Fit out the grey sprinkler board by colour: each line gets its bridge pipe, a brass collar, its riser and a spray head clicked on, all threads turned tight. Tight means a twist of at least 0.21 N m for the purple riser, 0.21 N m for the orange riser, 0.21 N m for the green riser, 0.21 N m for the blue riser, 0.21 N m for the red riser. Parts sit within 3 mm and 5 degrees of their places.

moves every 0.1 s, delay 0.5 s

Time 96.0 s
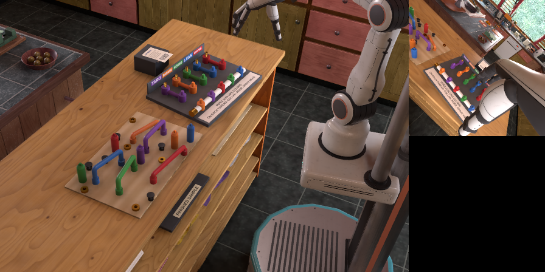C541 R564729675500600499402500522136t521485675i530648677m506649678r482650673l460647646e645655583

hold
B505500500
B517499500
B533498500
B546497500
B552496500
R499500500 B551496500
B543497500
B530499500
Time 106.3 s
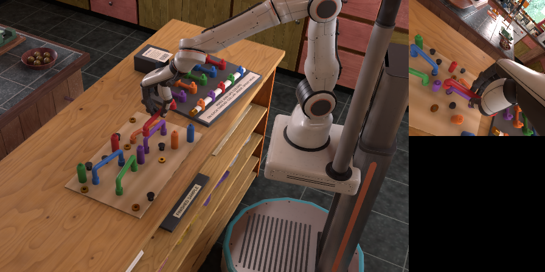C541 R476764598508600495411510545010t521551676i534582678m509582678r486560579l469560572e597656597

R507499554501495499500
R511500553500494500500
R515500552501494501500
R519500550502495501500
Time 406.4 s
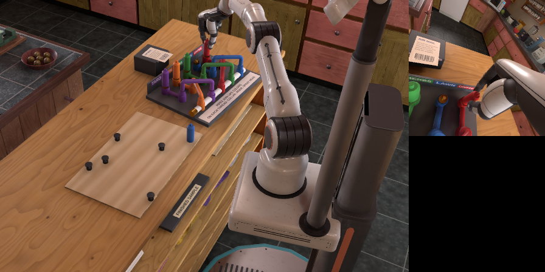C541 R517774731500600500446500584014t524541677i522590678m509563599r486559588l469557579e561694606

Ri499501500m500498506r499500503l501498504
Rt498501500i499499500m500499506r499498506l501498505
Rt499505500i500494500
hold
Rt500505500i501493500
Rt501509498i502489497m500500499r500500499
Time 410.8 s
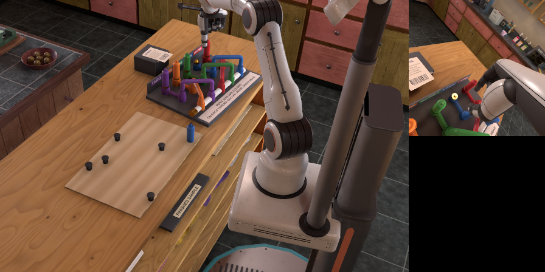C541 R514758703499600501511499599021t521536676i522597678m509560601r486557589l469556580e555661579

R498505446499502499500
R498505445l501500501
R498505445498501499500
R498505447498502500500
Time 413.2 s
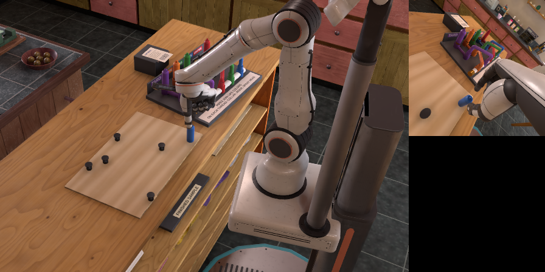C541 R505776598500600500522500598022t521536676i522597678m509561605r486557594l470556585e569640530

hold
hold
R500506500
R499513500
R499518500
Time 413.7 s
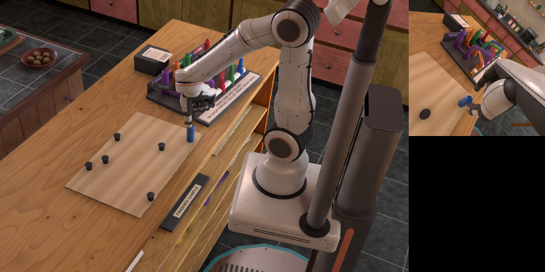C541 R506776599500600499522501598022t521536676i522597678m509561605r486557594l470556585e568640530

R500518499
R501516499
R501512500
R501507500
hold
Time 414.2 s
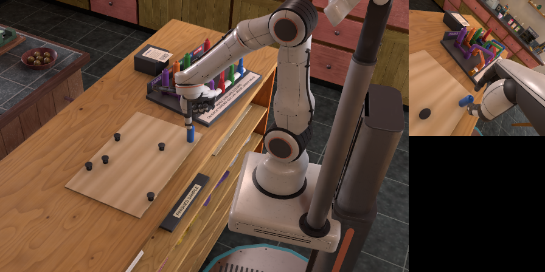C541 R505780599500600499522501598022t521536676i522597678m509561605r486557594l470556585e564641532

hold
hold
Rt501504500i500495500
hold
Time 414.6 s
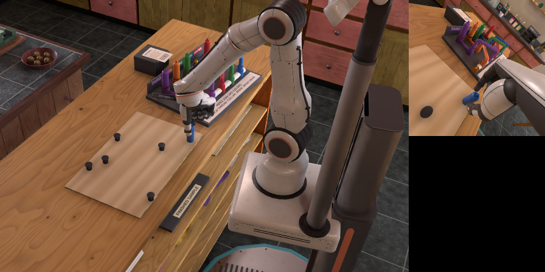C541 R505786599500600499522501598022t521536676i522597678m509561605r486557594l470556585e560642535

Rt500504500i500494500
Rt500503500i500494500
Rt500503500i500494500
Rt500503501i500494500
Rt500499500i500498499
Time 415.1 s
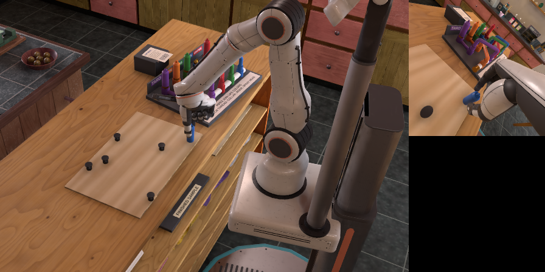C541 R505786599500600499522501598019t521538676i522594678m509561605r486557594l470556585e560641535

Rt500506498i501492497m500500499r500501499l500500499
Rt501514496i502486496m500500495r500500496l500500496
Rt502520495i503483495l501500496
R500493500m500500495r500500496l501501496
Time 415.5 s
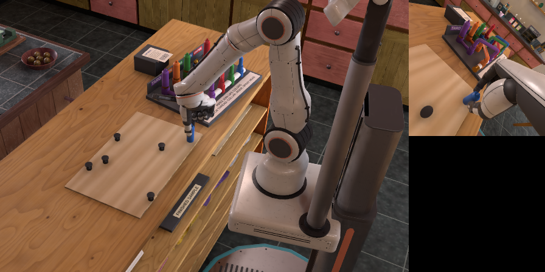C541 R505786599500600499522501598012t522541676i522588679m509562605r486557594l470556585e560641535

R500481500t501519495i503482494m500500495r500500496l501501496
R498467502r500500496
R495457506m500500496r500501496l500501497
R488454513500498499500t502519495m500500496r500501496l500501497
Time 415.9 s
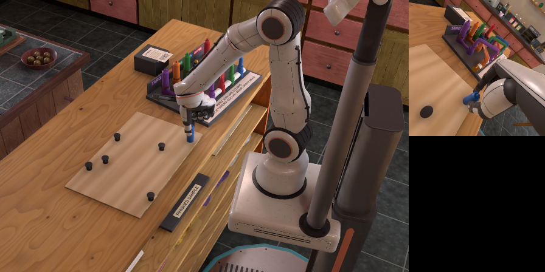C541 R505786599500600499522501598011t522542676i522585678m509562602r486557591l470556582e560642535

R480457521498495499500
R472465529496492500500m500500496r499501496l500501497
R467474535496490500500
R465482538496489500500m500501497r499502498l500501498
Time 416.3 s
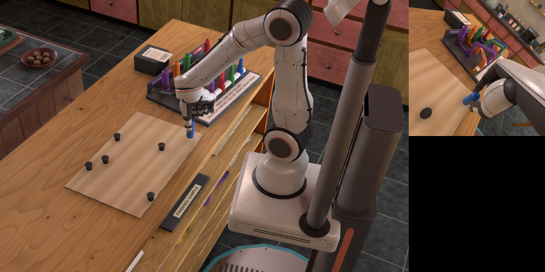C541 R505777599500600500522500598010t521543676i522585678m509562597r486557586l470557578e569640530

R464489539496489501500
R465492541497489501500m500502498r500502499l500501499
R469493544498489501500
R472492548498488501500
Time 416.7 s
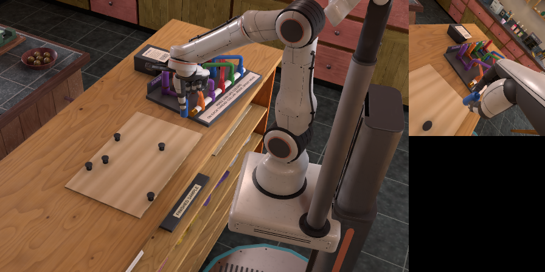C541 R495759610500600496513504599010t521543676i522585678m510562592r486558582l469558574e568640532

R477492550499488501500
R483492552500487501500
R488492552500487501500
R495492553500487502500
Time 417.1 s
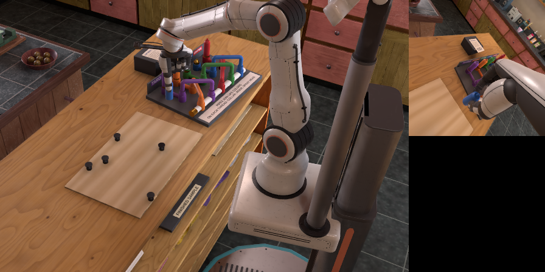C541 R480755627502599489496511599011t521543676i522585678m510564590r486560580l469560573e556644543

R502492553501487502500
R509492553502487502500
R514492551503487503500
R520492550503487503500
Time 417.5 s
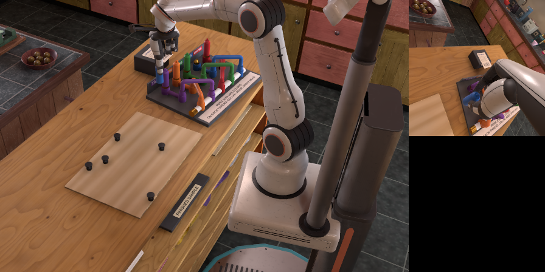C541 R471751649505599486477514596011t521543676i522585678m510565589r486560580l469560572e548651558

R525492548503488503500t503519494r500501499
R530493546503489503500
R534494542504490503500
R538497540504489504500
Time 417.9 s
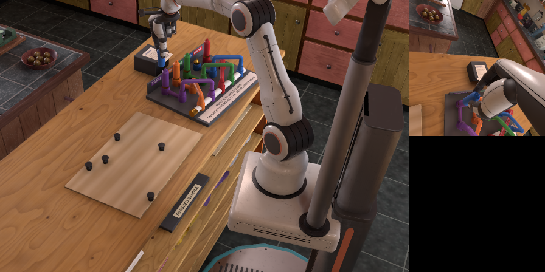C541 R472748670506599487460515590011t521543676i522585678m510565589r486560580l469560572e546657569

R538503538504488504500
R536514536504489504500
R530526530503492503500
R523535522502495502500
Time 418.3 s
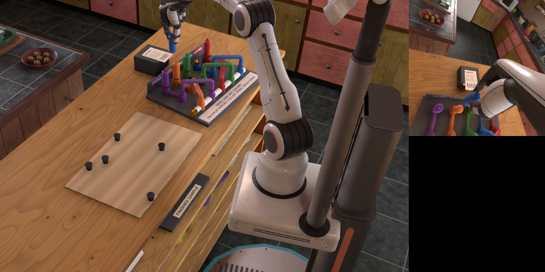C541 R484745693505600492441509580011t522543676i522586678m510565589r486561579l469560572e551666583

R516542514
R509539507
R504532502
R501519500
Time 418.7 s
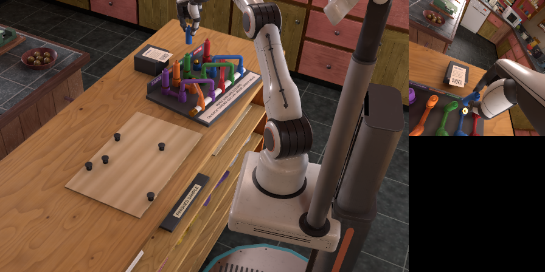C541 R498747708501600498429503571011t522543676i522586678m510565589r486561579l469560572e556672592

R501508499
hold
hold
R500499498
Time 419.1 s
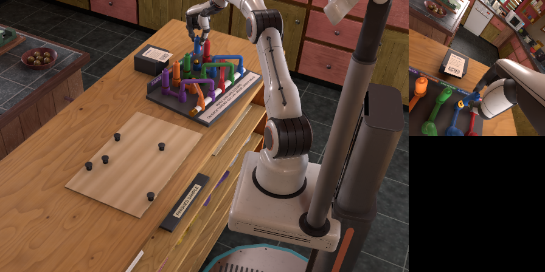C541 R506766716500600499426500567011t522543676i522586678m510565589r486561579l469560572e559682599

hold
R500501499500500501500
R500503499
R500504499501500501500
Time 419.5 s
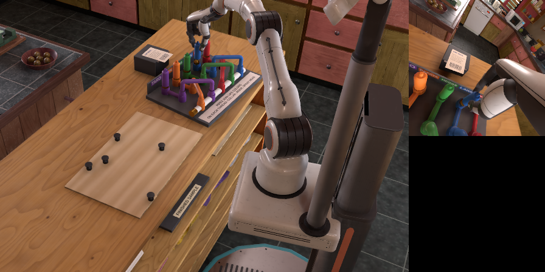C541 R506769716500600500426500568011t522543676i522586678m510565589r486561579l469560572e559682599

R500503498
R501503498
R501504499
R501504499
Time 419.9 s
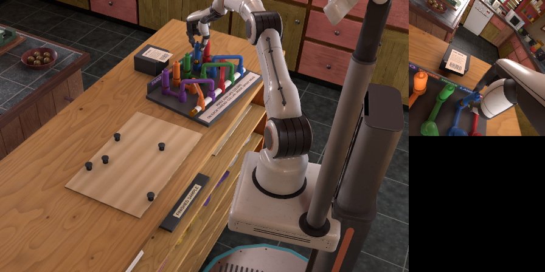C541 R506770716499600500426500568011t522543676i522586678m510565589r486561579l469560572e559683600

R500504499
R500504499
R500499499
hold
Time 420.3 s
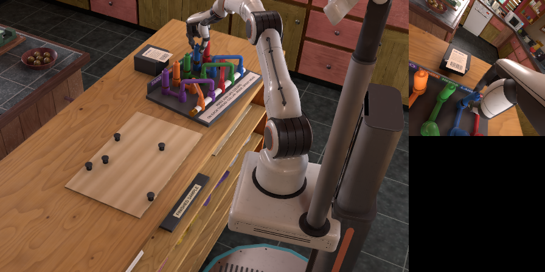C541 R506772716499600501426499567011t522543676i522586678m510565589r486561579l469560572e559682600

hold
hold
hold
hold
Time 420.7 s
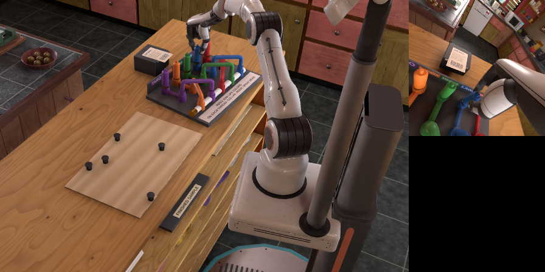C541 R506773716499600501426499568011t522543676i522585678m510565589r486561579l469560572e559683600

Rt501508498i501492498m500500501r500500501
Rt500500499i500500499m500500502r500499502l500499502
Rt500495500i500505500m500499503r500499503l500499503
Rt496497500i504504500m500499504r500499503
Rt489500500i510501500m500500504r500500503l501500502
Rt483506500i515495500l501500502
Rt485509500i515492500m500500502r500500502
Rt492509500i508491500m500500502r500499502l501499502
Rt501509500i500491499
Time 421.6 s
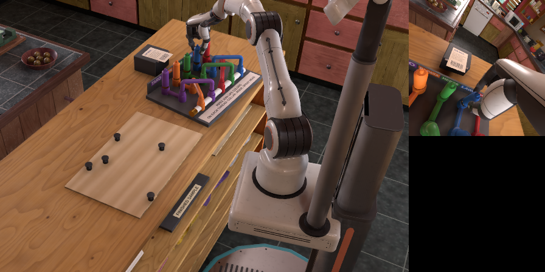C541 R506773716499600500426499568016t522539676i523588678m510564592r486560582l468559574e559683600

Rt506509499i494490498m500500502
Rt507509499i494491498r500500501l500500501
Rt508505499i496494498
Rt509504500i496495498r500500501
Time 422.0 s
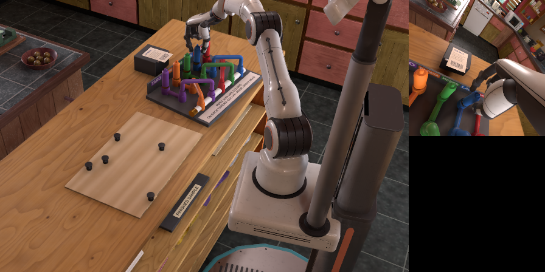C541 R506773716499600500426499567010t505543676i538585678m510564595r486560585l469559576e559683600

Rt510504499i494496497
Rt511504499i493496497m500500501
Rt512505498i493495497
Rt512506498i493494497r500500501
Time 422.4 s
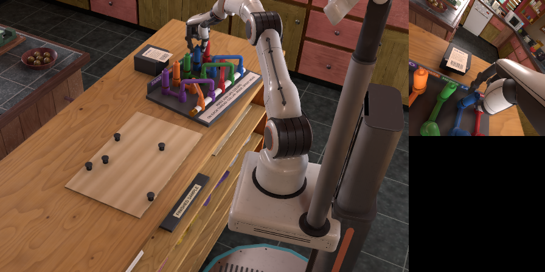C541 R506773716498600500426499568000t504550676i538578678m510564598r486559586l469558578e559683600

Rt512507498i493493498
R500498498t511508498i494492498l500500501
Rt509509498
Rt504499499i499502499
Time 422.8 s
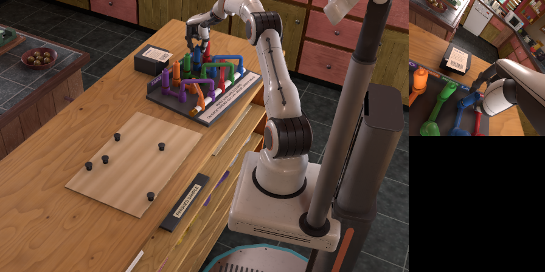C541 R506773716498600500426499567006t508546676i534582678m510564598r486559587l469558579e559683600

Rt502496499i500505499
Rt500497499i502504499l501500500
Rt493499500i508501500
Rt486504500i514497500
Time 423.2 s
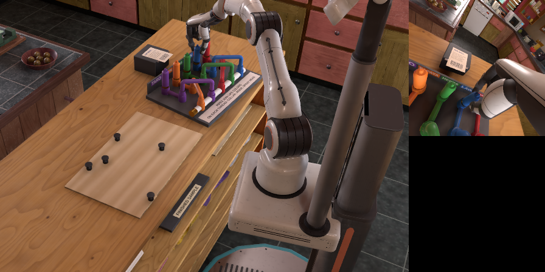C541 R506773716498600501426498567012t519542677i523585679m510564598r486559588l469558579e559683600

Rt483508500i515492500
Rt489509500i510491500
Rt497509500i502492499
Rt505509500i497491499
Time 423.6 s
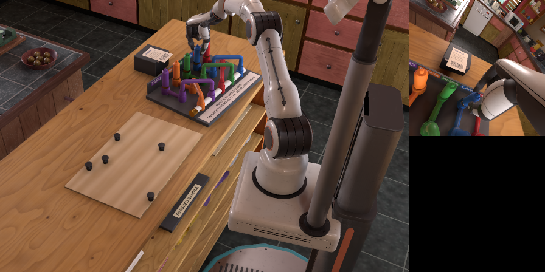C541 R506773716498600501426498567017t520538676i524589678m510564599r486559588l469558579e559683600

Rt507509499i494491498
Rt508506500i496494499
Rt508505500i496495498
Rt509505499i495496497
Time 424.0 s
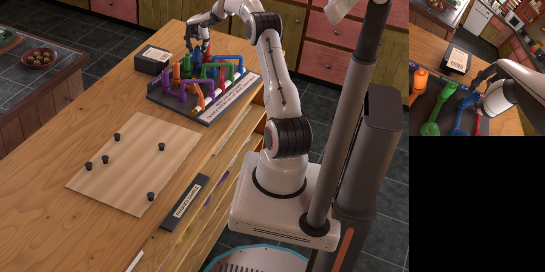C541 R506773716499600500426499567005t503546676i541581678m510564599r486559588l469558579e559683600

Rt511504498i494496497
Rt512504498i493496497
Rt513505498i493495497
Rt513507498i493494497
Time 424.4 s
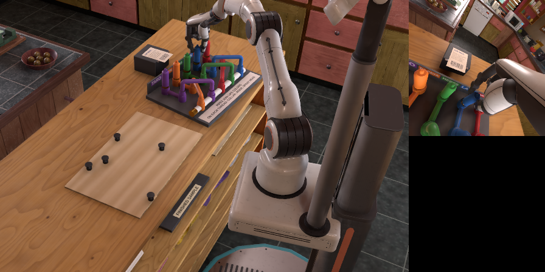C541 R506773716498600500426499568001t505549676i538578678m510564599r486559588l469558579e559683600

Rt512508498i494493498
Ri496492498
Rt505500500i497501500
Rt503497500i499504500
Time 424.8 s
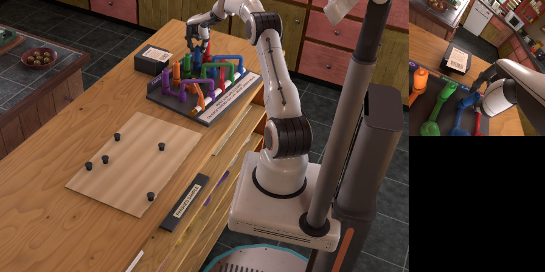C541 R506773716499600500426499567007t510545676i533582678m510564599r486559588l469558579e559683600

Rt501496500i500504500
Rt496498500i505502500
Rt488502500i512498500
Rt483507500i515494500
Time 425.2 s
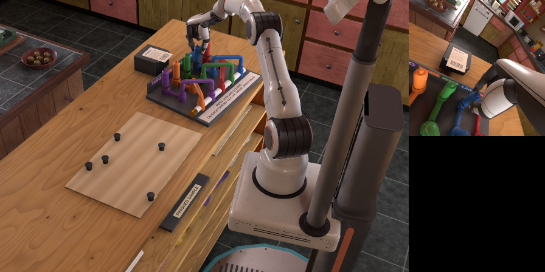C541 R506773716499600501426499567012t520542677i523586678m510564599r486559588l469558579e559683600

Rt485509499i513492499
Rt494509499i506492499
Rt502509499i499491498
Rt507509499i494491498
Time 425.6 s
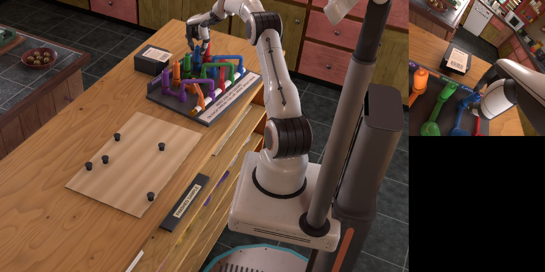C541 R506773716499600501426499567017t519538677i526589678m510564599r486559588l469558579e559683600

Rt509506500
hold
Rt509505500i496495499
Rt510505499i495496498
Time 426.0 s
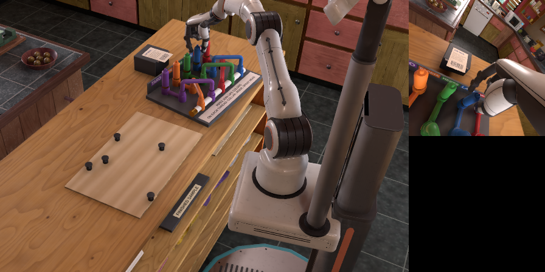C541 R506773716499600500426499567003t503548676i541580678m510564599r486559588l469558579e559683600

Rt511504498i493496497
Rt512505498i492496497
Rt513506498i493495497
Rt512508498i493493498
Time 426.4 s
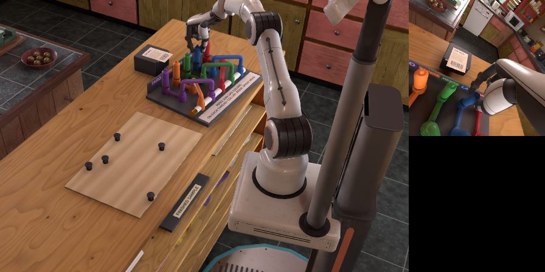C541 R506773716499600501426499567001t506549676i538579678m510564599r486559588l469558579e559683600

Rt511509498i495492498
Rt506500500i496500500
Rt503498499i499503499
Rt502496499i500504499
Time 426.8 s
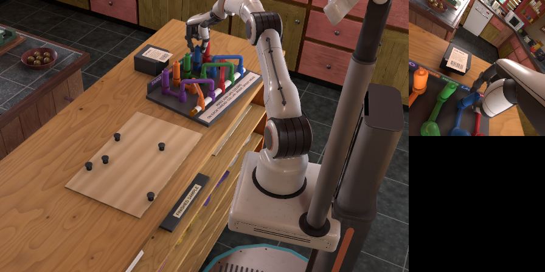C541 R506773716498600500426499567008t511544676i531583678m510564599r486559588l469558579e559683600

Rt498498500i503503500
Rt491500500i509500500
R501499499t484505500i514496500
Rt484509500i515492500
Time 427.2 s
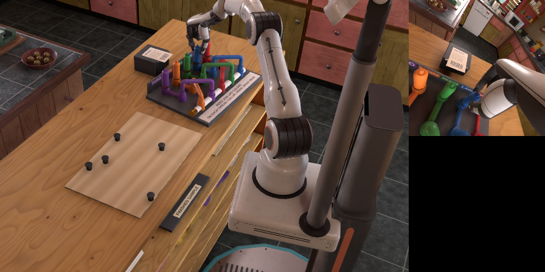C541 R506773716498600501426498567013t520541677i522586679m510564599r486559588l469558579e559683600

Rt490509500i509492500
Rt499509499i501492499
Rt506509499i496491498
Rt508509499i494491498
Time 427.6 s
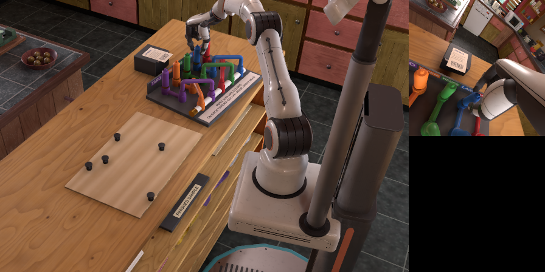C541 R506773716499600500426499567016t515539676i529588678m510564599r486559588l469558579e559683600

Rt508505500i496494499
Rt508505500i495495498
Rt510504499i495495497
Rt511504499i494496497
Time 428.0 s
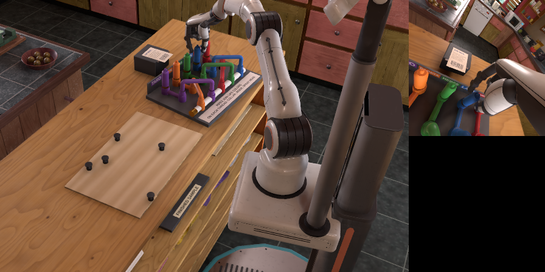C541 R506773716499600500426499568001t503549676i540579678m510564599r486559588l469558579e559683600

Rt512504498i493495497
Rt513505498i493495497
Rt512507498i493494498
Rt511508498i494493498
